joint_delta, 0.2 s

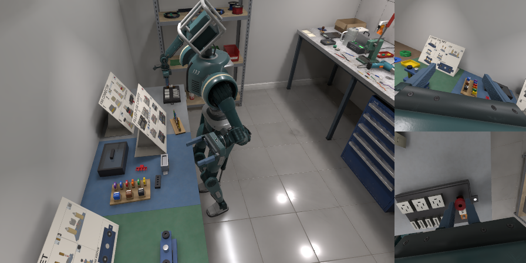R joints 43 115 -88 109 -82 45 1, 183 -572 77, 0 0 -100, -18 -98 0, 25. L joints -23 5 78 140 -93 63 -31, 272 482 311, 99 11 -7, 11 -99 5, 110. Torso joints 485. Base. Camera 451 1157 1029, -21 -73 -65, -95 31 -4

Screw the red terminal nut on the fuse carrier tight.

R473503514506500487781494 L500500501500501500499500 B500500500
